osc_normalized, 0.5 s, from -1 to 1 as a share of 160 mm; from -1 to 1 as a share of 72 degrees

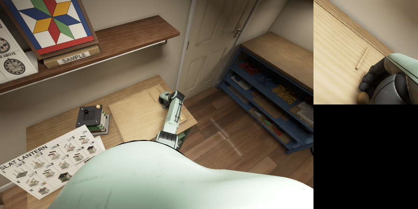R 646 -276 29, 0 0 -100, 99 17 0, 30, tips 19 31 149, 31 81 150, 8 80 150, -13 48 79. Base. Camera 97 -23 936, 52 -18 -83, -33 -95 0

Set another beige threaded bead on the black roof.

[0.000, 0.000, 0.000, 0.000, 0.000, 0.000, 0.76, 0.001, 0.046, 0.000, -0.004, -0.070, 0.001, 0.000, -0.051, 0.000, 0.000, 0.000, 0.000, 0.000, 0.000, 0.000]
